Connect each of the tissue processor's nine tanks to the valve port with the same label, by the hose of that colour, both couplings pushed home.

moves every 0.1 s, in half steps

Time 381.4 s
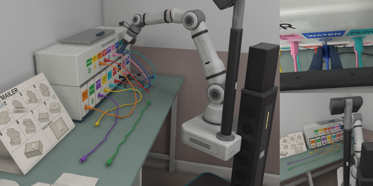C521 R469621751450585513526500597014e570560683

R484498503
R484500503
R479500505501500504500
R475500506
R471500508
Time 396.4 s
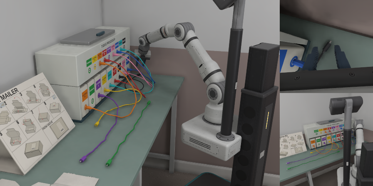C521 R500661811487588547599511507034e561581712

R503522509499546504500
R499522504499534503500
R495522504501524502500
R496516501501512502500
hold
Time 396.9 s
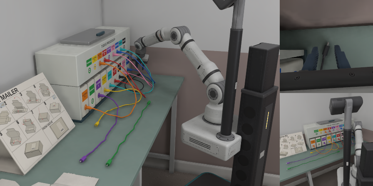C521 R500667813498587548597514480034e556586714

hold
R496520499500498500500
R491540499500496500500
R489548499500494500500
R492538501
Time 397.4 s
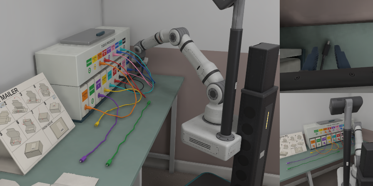C521 R499672813497588548597514481034e555588716

R496528501
R496522501
R498512501
hold
hold
R502500499500500500466
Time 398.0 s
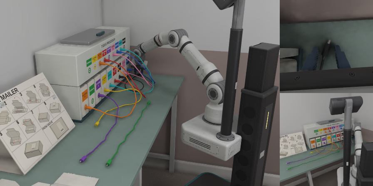C521 R498678813496587548597514482034e554590717

hold
hold
hold
hold
hold
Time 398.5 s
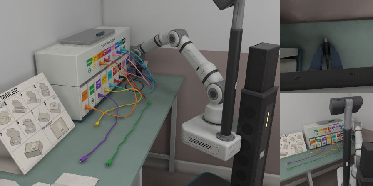C521 R498678813496587548597514482015e554590717

R500500500
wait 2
R506486498500498500500
R513470496500494500500
R527450491499486498500
R539440485499478498500
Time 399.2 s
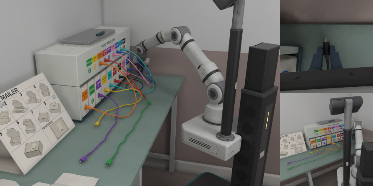C521 R502671812494587548599513489014e557586715

R557438475499470496500
R568444469499468496500
R547466478499478498500
R520486491
hold
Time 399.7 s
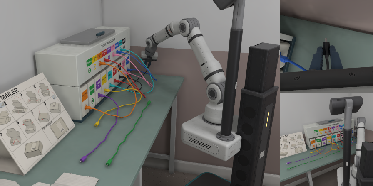C521 R512662807486588546599512507014e568573708

hold
hold
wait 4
R500500500
hold
hold
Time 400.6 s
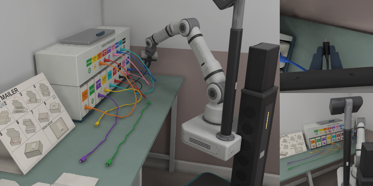C521 R512662807487588546599512506014e568573708

R521490489499490498500
R556476473499474496500
R585464457499464498500
R594464452499462498500
R584462449499462496500
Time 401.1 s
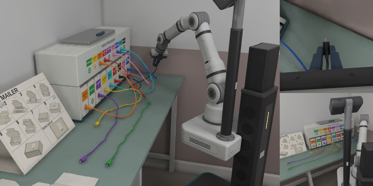C521 R529655798477588542595510530014e579564700

R575454445500460494500
R546438442500458494500
R507424445501458496500
R466420455501460496500
R435424465501460496500
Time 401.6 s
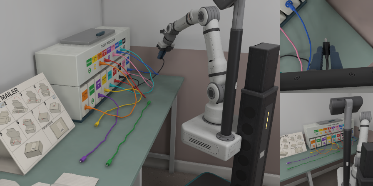C521 R532638785468589533579506561014e589556687

R419430472501458496500
R412436477501458497500
R408444478501460497500
R403452482503460497500
R398464490504460499500
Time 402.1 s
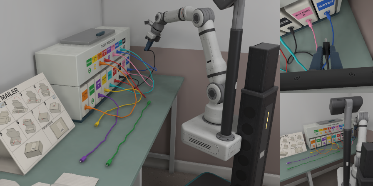C521 R511624780462590522555503584014e583558689

R394474500504460499500
R401486508502464499500
R410496513502468499500
R429500515502476499500
R449502513502486499500
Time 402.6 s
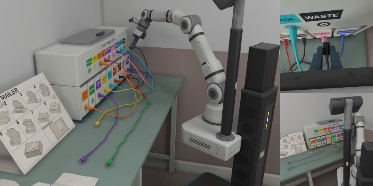C521 R486621783458590511526500597014e569568701

R471500508
R488500502501498502500
hold
hold
R500498500
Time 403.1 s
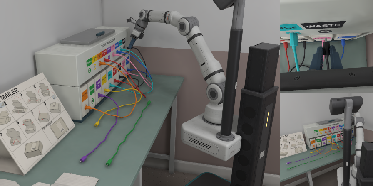C521 R483621783457590511525500597014e566571703

R494498502501500502500
R489498504501500504500
R484500503502498506500
R484498503
R487498504
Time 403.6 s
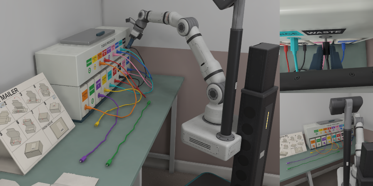C521 R480621784454588512524500597014e565572704

R487498504
R485500505
R481502506499500503500
R479502507
R475502506502502506500
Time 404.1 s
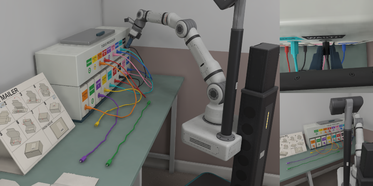C521 R478621785455589510523501597014e563575706

R469504508
R469504508
R471504508
hold
hold
hold
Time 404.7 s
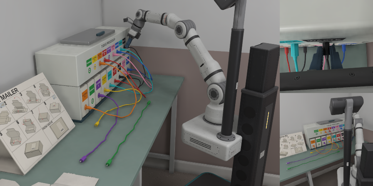C521 R477621785456589511524501597014e561576707

R485502505
R498502501502500506500
R502500499
R504500499
hold
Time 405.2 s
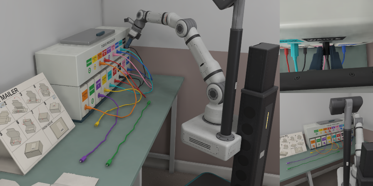C521 R478621785454588511524500597014e563574705

hold
R504500501499498498510
hold
hold
R504500499500500500500
R504498499
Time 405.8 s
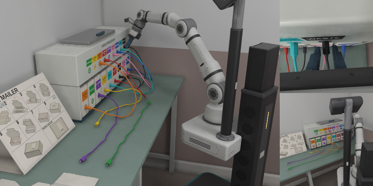C521 R478621785454588511524500597024e563574705

R509488497
R518476492
R526466470500498500500
R528464446500494500500
R525472416500488500500
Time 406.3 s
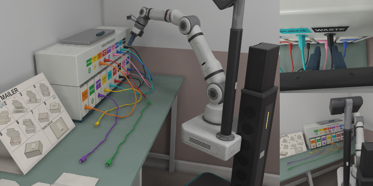C521 R483615779453588510522500597024e568568700

R517488393500482500500
R509500381500480500500
R505506378500480500500
R504510380500480500500
R504510380500480500500
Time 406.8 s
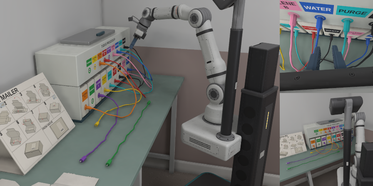C521 R485615750452588503506500600024e578556681

R504510379499480498500
R504510379497482499500
R504510379498482501500
R504508380498480501500
R505508378500480500500
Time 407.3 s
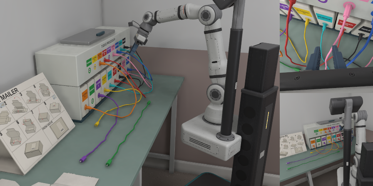C521 R486617722452588496491500600024e588551666

R504510380500480500500
R504510380498480501500
R504510380498480501500
R504510379500480500500
R504508379500480500500
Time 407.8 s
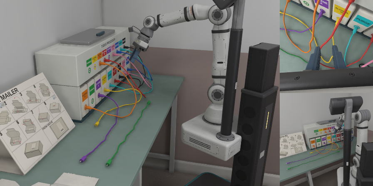C521 R487620688453587487472499596024e598549657

R504508380497482499500
R502510381497482499500
R498512380498480501500
R493514380498480501500
R486520382498480501500
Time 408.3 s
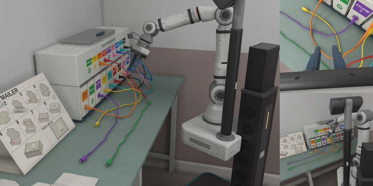C521 R487623657456587479457500590024e602549654

R478522385500480500500
R469528388500480500500
R464530387498482501500
R461532389498482501500
R459532391498480501500
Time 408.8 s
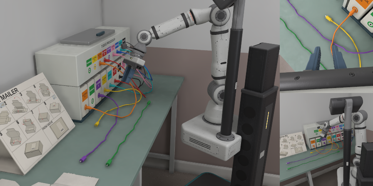C521 R480630628460587472442500582024e592549652

R457532392498480501500
R457532392498480501500
R457532392498482501500
R457534392498482501500
R457534392498482501500
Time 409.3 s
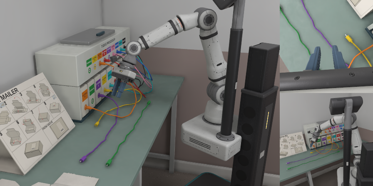C521 R471638603465587466430500572024e574554644

R457534392498480501500
R457532392498480501500
R457532392498482501500
R457534392499482503500
R459534391499480503500
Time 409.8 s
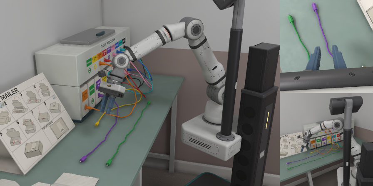C521 R461646575471587460419500559024e557564631

R459532391500480500500
R458532394500482500500
R458534394498482501500
R459536398498482501500
R461542408498482501500
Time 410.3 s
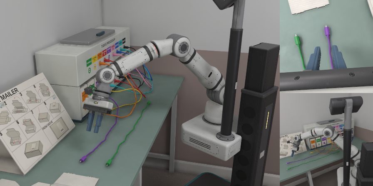C521 R449656544479587456410500543024e541582616

R464548425498484501500
R474548454498490501500
R483542480499494503500
R491524497
hold
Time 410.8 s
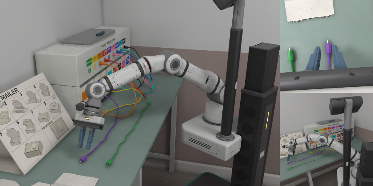C521 R444667534483587453406500535024e532597608

hold
hold
R497520499499502498500
R495540497499506498500
R495550497
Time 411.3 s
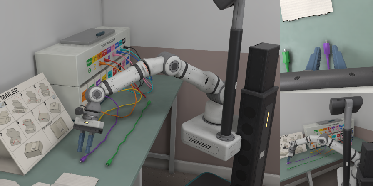C521 R443672533482587454407501537024e531599608

R499540498
R500530500
R500522500
R500510500
hold
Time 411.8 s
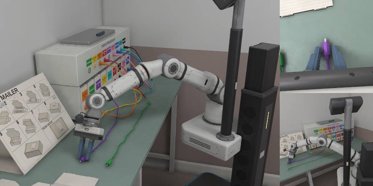C521 R443678533482587454407501537024e530601607

hold
hold
R500500500500500500476
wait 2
R500498500
hold
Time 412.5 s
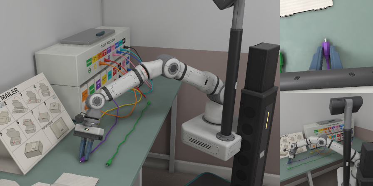C521 R443678533482587454407501537014e530601607

hold
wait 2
R500484500500502500500
R501466502500504500500
R505440509500508500500
R508424518500510500500
